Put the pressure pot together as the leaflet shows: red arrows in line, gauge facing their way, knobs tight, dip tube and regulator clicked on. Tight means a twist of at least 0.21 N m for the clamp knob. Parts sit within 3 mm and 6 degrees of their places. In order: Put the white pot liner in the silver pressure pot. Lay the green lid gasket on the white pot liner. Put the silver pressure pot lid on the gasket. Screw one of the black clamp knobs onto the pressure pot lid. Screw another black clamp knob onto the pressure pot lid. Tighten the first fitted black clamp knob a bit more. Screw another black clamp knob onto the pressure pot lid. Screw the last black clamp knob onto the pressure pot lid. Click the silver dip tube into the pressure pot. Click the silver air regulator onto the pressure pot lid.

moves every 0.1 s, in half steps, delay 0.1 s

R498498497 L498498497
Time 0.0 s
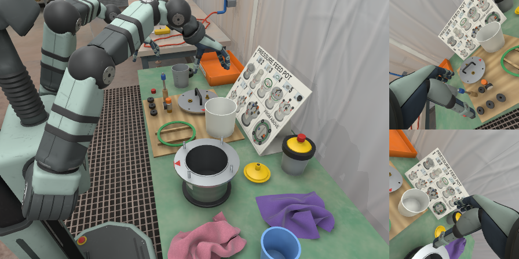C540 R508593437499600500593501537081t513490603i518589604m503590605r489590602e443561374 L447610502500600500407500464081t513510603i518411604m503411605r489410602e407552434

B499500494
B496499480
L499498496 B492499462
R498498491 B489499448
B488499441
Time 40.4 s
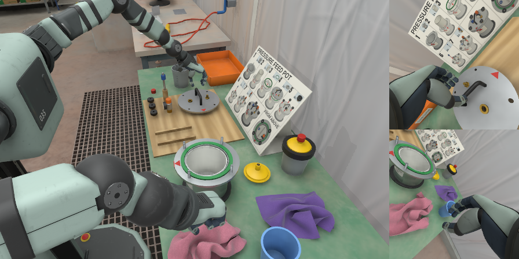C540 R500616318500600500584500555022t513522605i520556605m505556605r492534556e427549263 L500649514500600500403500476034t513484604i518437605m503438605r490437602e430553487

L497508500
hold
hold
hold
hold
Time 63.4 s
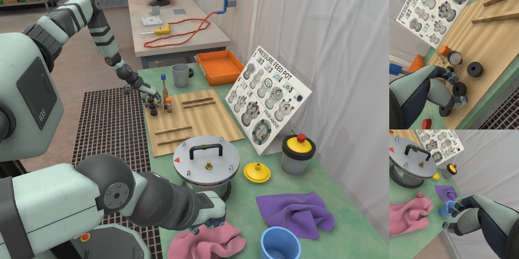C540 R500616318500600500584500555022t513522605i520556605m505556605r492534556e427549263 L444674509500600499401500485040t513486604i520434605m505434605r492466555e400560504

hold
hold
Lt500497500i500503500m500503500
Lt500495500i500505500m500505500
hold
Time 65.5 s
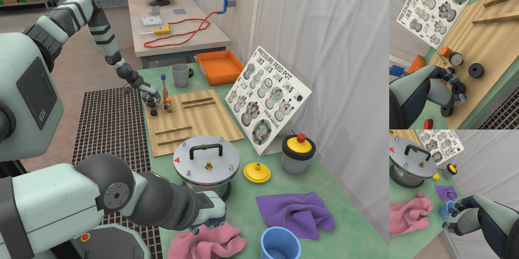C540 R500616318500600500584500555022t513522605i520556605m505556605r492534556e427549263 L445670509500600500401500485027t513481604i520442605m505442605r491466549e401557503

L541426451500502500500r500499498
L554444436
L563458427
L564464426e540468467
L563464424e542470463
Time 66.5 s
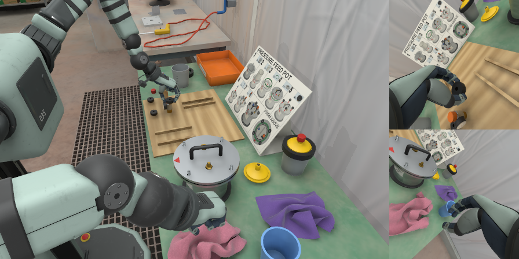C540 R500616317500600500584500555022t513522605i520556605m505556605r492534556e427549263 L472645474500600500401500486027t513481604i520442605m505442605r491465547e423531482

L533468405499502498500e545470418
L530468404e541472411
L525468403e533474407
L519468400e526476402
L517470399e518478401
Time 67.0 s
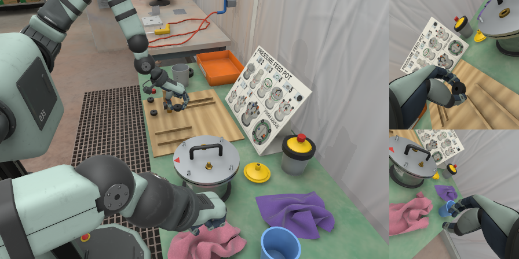C540 R500617317500600500584500555022t513522605i520556605m505556605r492534556e427549263 L480637448500600500401500487027t513481604i520442605m505442605r491465547e433523460

L517472399e512482403
L515472401e504486406
L514470399499500498500e496488412
L512474400e493494418
L512476403e493500425
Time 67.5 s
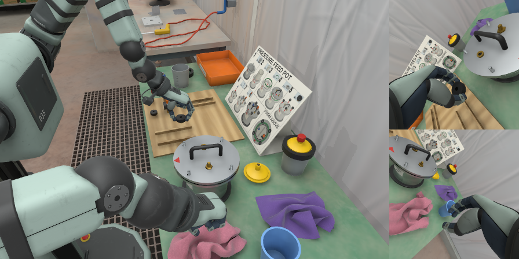C540 R500617317500600500584500555022t513522605i520556605m505556605r492534556e427549263 L484630420500600500401500487027t513481604i520442605m505442605r491465547e435518434

L509494423e504512446
L506520458e525528481
L502528483e530532500
L499516498e518520504
hold
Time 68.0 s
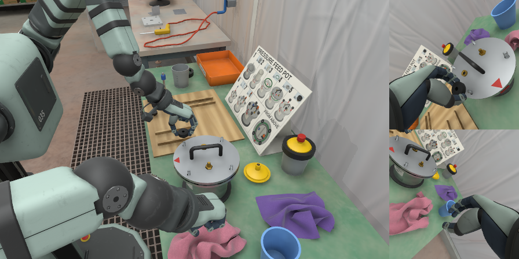C540 R500617317500600500584500555022t513522605i520556605m505556605r492534556e427548263 L486631403500600500401500487027t513481604i520442605m505442605r491465547e438522423

L497498502
hold
hold
hold
hold
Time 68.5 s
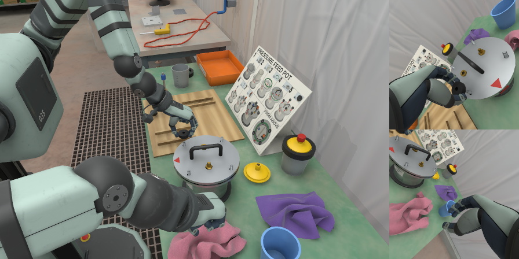C540 R500616317500600500584500555022t513522605i520556605m505556605r492534556e427549263 L486631403500600500401500487027t513481604i520442605m505442605r491465547e438522424

hold
hold
hold
L495498504
hold
hold
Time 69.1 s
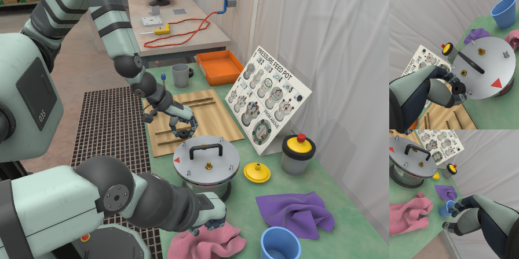C540 R500617317500600500584500555022t513522605i520556605m505556605r492534556e427549263 L486632403500600500401500487027t513481604i520442605m505442605r491465547e438522424

hold
L497502502
L494506499
L495508496
L496510498
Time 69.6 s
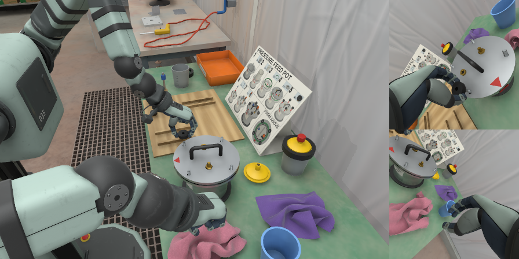C540 R500617317500600500584500555022t513522605i520556605m505556605r492534556e427549263 L486633403500600500401500487027t513481604i520442605m505442605r491465547e438523424

L497510500
L497510502
L497510502
L498510501
L498510501502500499500e511512504
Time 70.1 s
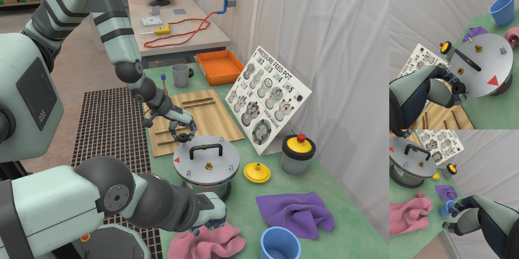C540 R500617317500600500584500555022t513522605i520556605m505556605r492534556e427549263 L486636403500600500401500487027t513481604i520442605m505442605r491465547e440525422

L497510502e513514508
L497510502e512514509
L497510502e512514509
L497510502e512514509
L497506502
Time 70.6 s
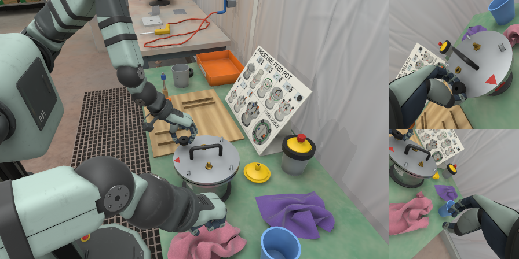C540 R500617317500600500584500555022t513522605i520556605m505556605r492534556e427549263 L486638403500600500401500487026t513481604i520442605m505442605r491465547e443528424

Lt499489498r500499500
hold
hold
L494500505t499492499i499505499m500505499
L493500510t500498500i500501500m500501500
L491500524t500501500i500499500m500499500
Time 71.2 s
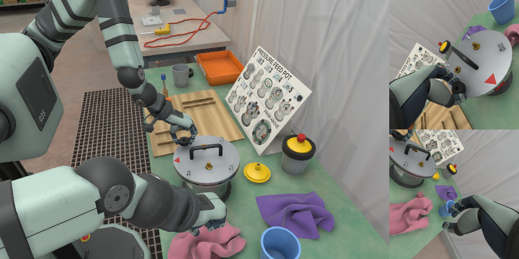C540 R500617317500600500584500555022t513522605i520556605m505556605r492534556e427549263 L486639403500600500401501487027t513481604i520442605m505441605r491464547e443529424

L488500537
L477500535t500502500
L469498521i500501500m500498500
L481498485t500504500i500498500m500496500
L499498453i500497500m500496500
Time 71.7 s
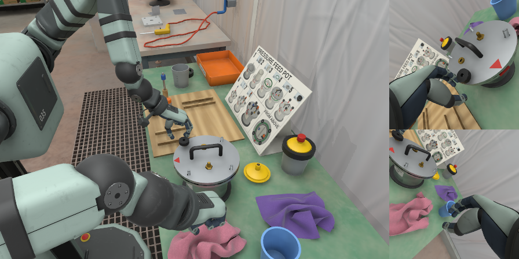C540 R500616318500600500584500555022t513522605i520556605m505556605r492534556e427549263 L481639409500600500401500487030t514482604i520440605m505440605r491464547e443527429

L508500431i500497500e505516461
L509500423e511524479
L523500455i501508499e515522503
L539498505498500501500m501507499
L526498561i501500500m500502500r500501503
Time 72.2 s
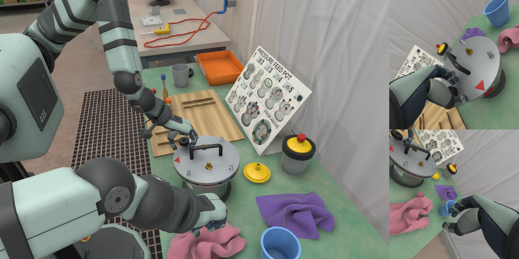C540 R501617317500600500584500555022t513522605i520556605m505556605r492534556e427549263 L486639397500600501401500487038t513485604i520436605m505434606r491464547e444531422

L495502589t499500500i500499500r500502505
L463500571m500499500r500502505
L448498524t495496500r500501504
L465498474t499499500r500501503
L492498443r500500503
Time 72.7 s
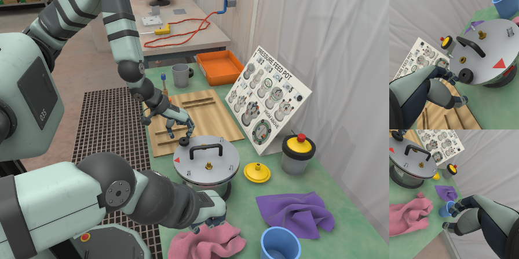C540 R500616318500600500583500555022t513522605i520556605m505556605r492534556e427549263 L483639410500600499401500486038t513486604i520436605m505436605r491466552e444529433

L506500432
L507500430i501505500
L522500463i501508500
L540500507i500502500m501507499
L528500559m500502500
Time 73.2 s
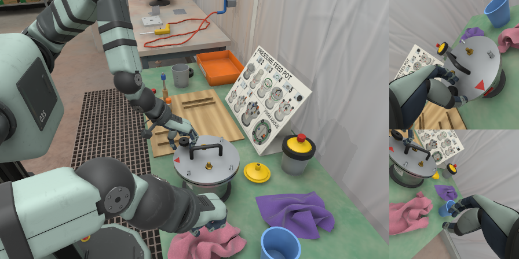C540 R500617317500600500584500555022t513522605i520556605m505556605r492534556e427549263 L487639397500600500401500486038t512486604i520436605m505434605r491466555e444531422

L497500588i500499500
L463500571
L447500526t496495500
L462498473t499498500
L492496443
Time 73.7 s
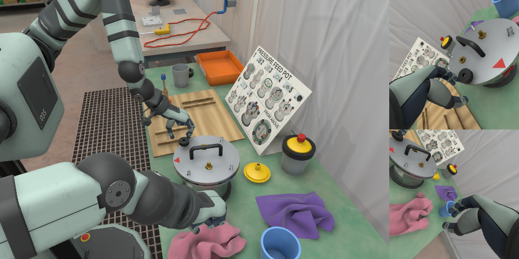C540 R500616318500600500584500555022t513522605i520556605m505556605r492534556e427549263 L483640410500600500401500486038t513486605i520436605m505436605r491466555e444529432

L506498432
L508500431
L522500463i501508500m501504499
L540500507i500502500m501507499
L528500559m500502499e510504556
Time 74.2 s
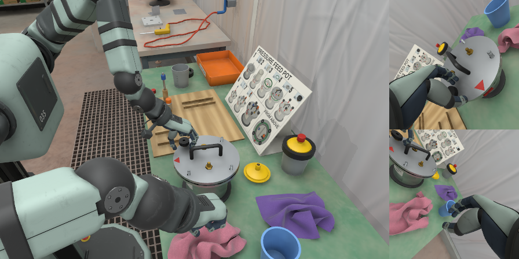C540 R500617317500600500584500555022t513522605i520556605m505556605r492534556e427549263 L487639397500600500401500486038t512485605i520436605m505435605r491466555e444531422

L497500588t500501500e503494573
L463500571
L448500524t496495499m500499500
L462498473t499498500
L489496443
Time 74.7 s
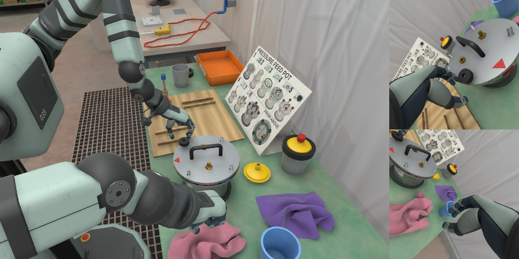C540 R500616318500600500584500555022t513522605i520556605m505556605r492534556e427548263 L482640410500600500401500486038t512486604i520436605m505436605r491466555e444529432

L505498434
L508500431i501506500
L524500462i501508500m501505500
L540500507m501507500
L526500561i501500500
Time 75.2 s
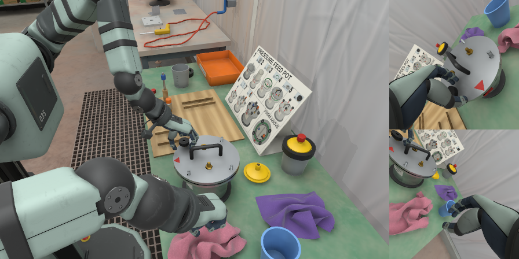C540 R500617317500600500584500555022t513522605i520556605m505556605r492534556e427549263 L485640397500600500401500486039t512486605i519435605m505434605r491466555e444531422

L498500590i500499500m500501500
L465500569m500499500
L445498524
L462498473
L492498443
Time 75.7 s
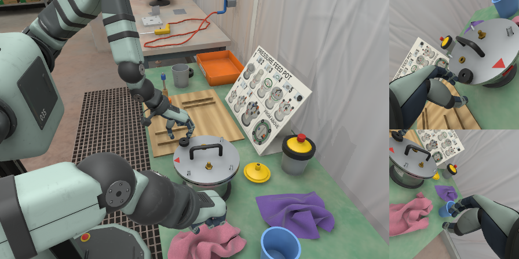C540 R500616318500600500584500555022t513522605i520556605m505556605r492534556e427548263 L482640410500600500401500486038t512486605i520436605m506435606r491466555e444529432

L506498432
L508500431e508520471
L522500463i501508499m500505499e518528511
L540500510i500503500m500507499e518522537
L529500561i500501500m500502500e508506560
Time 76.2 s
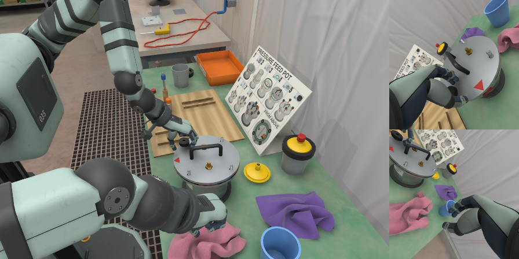C540 R500617317500600500584500555022t513522605i520556605m505556605r492534556e427549263 L487639397500600500401500486038t512486605i520436605m505435605r491466555e446532424

L497500588i500499500
L462500569
L447500523
L463498475
L490496444
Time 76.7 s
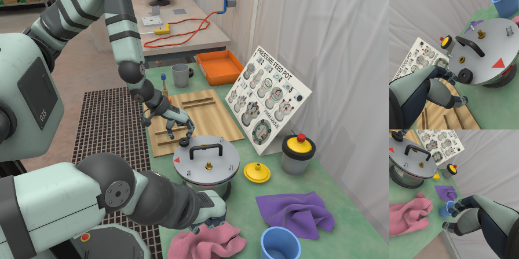C540 R500616318500600500584500555022t513522605i520556605m505556605r492534556e427549263 L482640410500600500401500486038t512486605i520435605m505436606r491466555e445531435

L505498434
L510500430i501506500
L524500462i501509500
L540500507i500503500m501507499
L526500561i501500500m500502499
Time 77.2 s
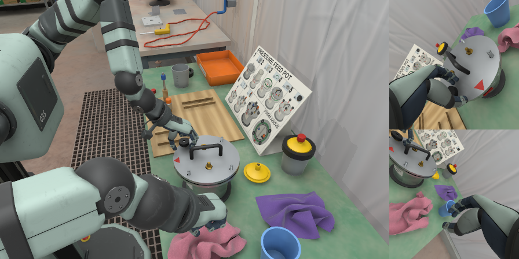C540 R500617317500600500584500555022t513522605i520556605m505556605r492534556e427549263 L487640397500600500401500486038t512486605i520436605m505435606r491466555e446533424

L498500590i500499500
L463500571m500499500
L447500523
L462498473
L492496443
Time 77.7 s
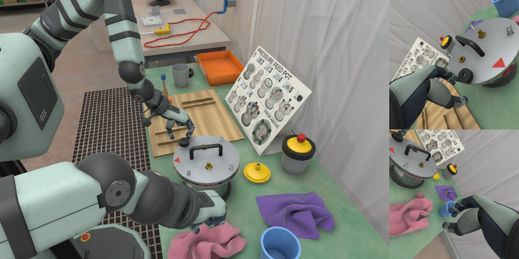C540 R500616318500600500584500555022t513522605i520556605m505556605r492534556e427549263 L482640410500600500401500486038t512486605i520436605m505435605r491466555e445531435

L506498432
L508500428i501505500
L522500463i501508500
L539500508i500502500m500507499
L529500561m500502500
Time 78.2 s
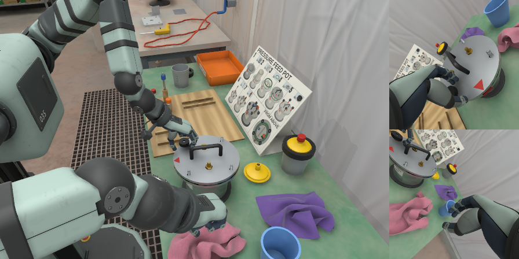C540 R500617317500600500584500555022t513522605i520556605m505556605r492534556e427549263 L487640397500600500401500486038t512486605i520436606m505434605r491466555e445532424

L498500590
L465498569
L445500527
L457498500
L482498496
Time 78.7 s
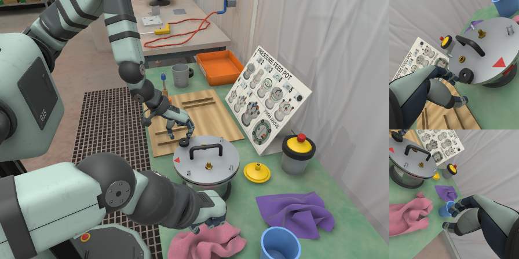C540 R500616318500600500584500555022t513522605i520556605m505556605r492534556e427549263 L482640410500600500401500486038t512486605i520436606m505435606r491466555e445530434

hold
L498500504
hold
hold
hold
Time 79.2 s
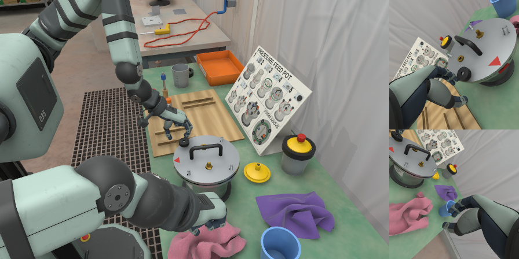C540 R500617317500600500584500555022t513522605i520556605m505556605r492534556e427549263 L481640410500600500401500486038t512486605i520436606m505435606r491466555e445530433

hold
hold
hold
L498500504
hold
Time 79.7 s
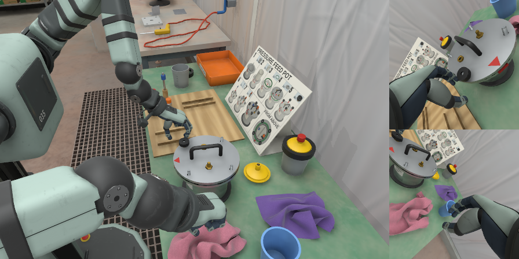C540 R500617317500600500584500555022t513522605i520556605m505556605r492534556e427549263 L481640410500600500401500486038t512486605i520436606m505435606r491466555e444530433

L500500487
L505500461
L508498441
L506498428
L513500445
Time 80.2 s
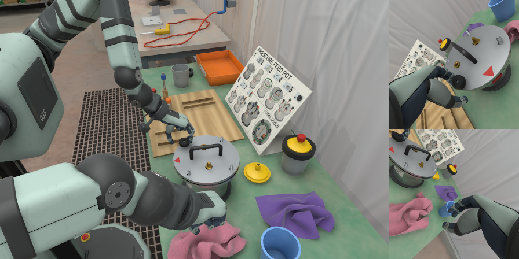C540 R501616318500600500584500555022t513522605i520556605m505556605r492534556e427549263 L483640403500600501401500486043t512486605i519429606m505432606r491466555e445531428

L534500479i501506500m501506499
L537498532i500501500m500505499
L513500583m500501500
L477502583
L452500552
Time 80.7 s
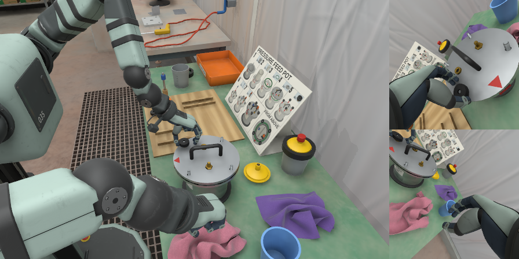C540 R500617317500600500584500555022t513522605i520556605m505556605r492534556e427549263 L489640403499600500401499487042t517491605i520436606m505436605r491466555e446532430

L452498496
L479496456
L500498437
L506500428
L514500446
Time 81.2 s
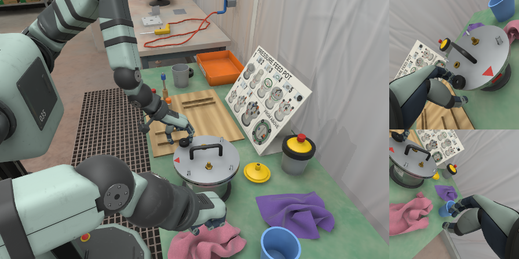C540 R500616317500600500584500555022t513522605i520556605m505556605r492534556e427549263 L483640404500600501401501486042t512486605i518428606m505435606r491466555e445531427

L534500479i501506500m501506499
L537498532i500501500m500505499
L513500580m500501500
L477502583
L452500552
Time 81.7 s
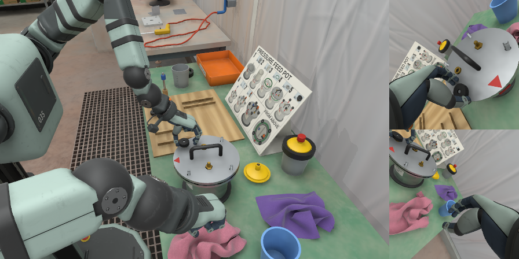C540 R500617317500600500584500555022t513522605i520556605m505556605r492534556e427549263 L488640406500600500401500486042t515490605i520436606m505436606r491466555e446532429

L452498499
L477496457
L500498437
L507500427
L517500439
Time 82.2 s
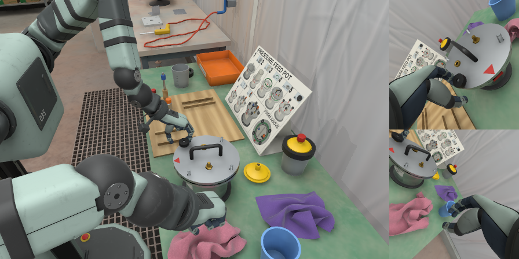C540 R500616318500600500584500555022t513522605i520556605m505556605r492534556e427549263 L483640403501600501401501485042t512486605i518429606m505434606r491466555e444530426

L535500476i502507499m501505499
L537498532i501502500m501504499
L513498580
L482500579500508500500i500499500
L463500541502522499500
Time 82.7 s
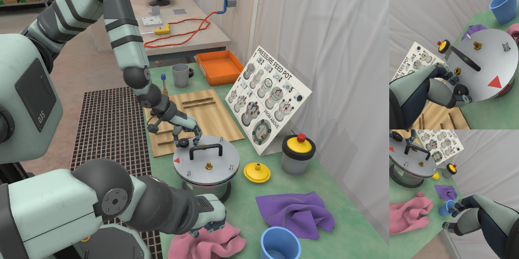C540 R500617316500600500584500555022t513522605i520556605m505556605r492534556e427549263 L489640403499600499401499487042t520490605i520436605m505436605r491466555e446532429

L466500488500532500500
L492500466500534500500
L509500468500534500500
L507500482500536500500i500502500
L500500500500536500500
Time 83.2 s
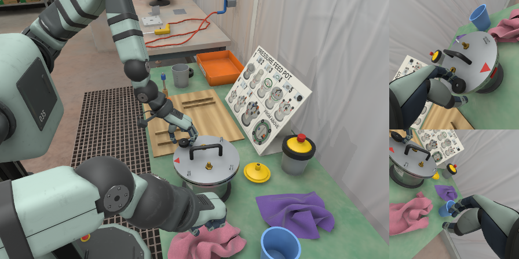C540 R500617317500600500584500555022t513522605i520556605m505556605r492534556e427549263 L485641403500600500401500516038t512486605i520435605m506436605r491466555e445530436

L496498505498534501500
L496498505498526501500
L498498501499514498500
hold
hold
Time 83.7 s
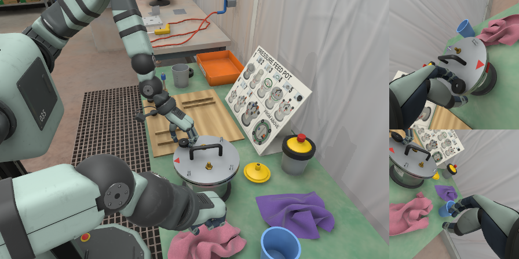C540 R500616317500600500584500555022t513522605i520556605m505556605r492534556e427549263 L486640404500600500407500538038t512486605i520435605m506436605r491466555e444531444

hold
hold
hold
L500498497t500496500i500504500m500504500
L502496493t500495500i500505500m500505500
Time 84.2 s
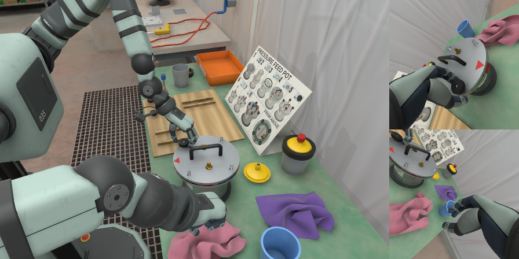C540 R500616317500600500584500555022t513522605i520556605m505556605r492534556e427549263 L486640403500600500407500537038t512486605i520435605m506436605r491466555e444531444

Lt500495500i500505500m500505500
Lt500495500i500505500m500505500
Lt500500499i500505500m500503500
Li500503500m499500500
Lt501491498i499503499m499504498
L496498501501500502500t502482496i499507498m499508497r500500498
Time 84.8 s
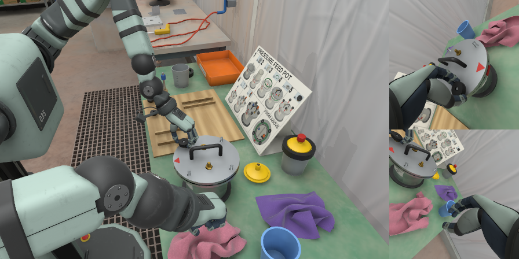C540 R500617317500600500584500555022t513522605i520556605m505556605r492534556e427549263 L486640402500600500407501537029t512483604i520442606m506441606r491466555e444531443

Lt502476494i499510497m500511496
Lt502478494r500500498
Li499511497m500511496r500500498
L498498501r500500498
Lr500500498
hold
Lr500500498
L500498500
hold
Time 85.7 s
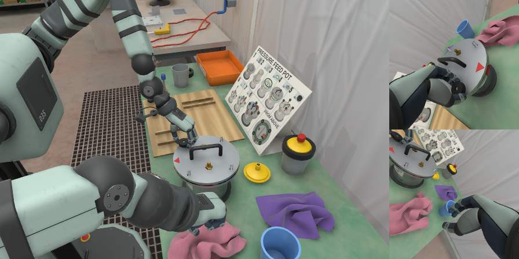C540 R500616317500600500584500555022t513522605i520556605m505556605r492534556e427549263 L486640402500600500407500537025t513480604i521443605m505442605r491466550e444531443

Lt501479493i498510497r500499498
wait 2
L498496501499484498500
L498496501499468498500r500499499
L500496500500462497500
L500496500502462499500e505502461
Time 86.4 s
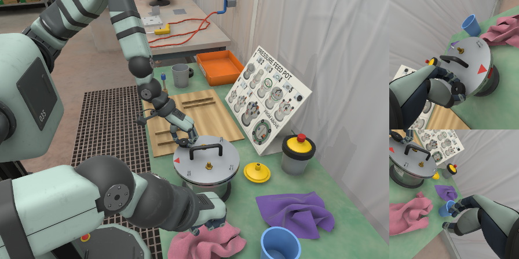C540 R500617317500600500584500555022t513522605i520556605m505556605r492534556e427549263 L486640402500600500404500527025t511480604i520443605m505442605r491465548e445530439

L498496501500462500500
L500496503499462498500t507478494i499508498
L500496503499462498500
L498496501500462500500
L498496501500462500500
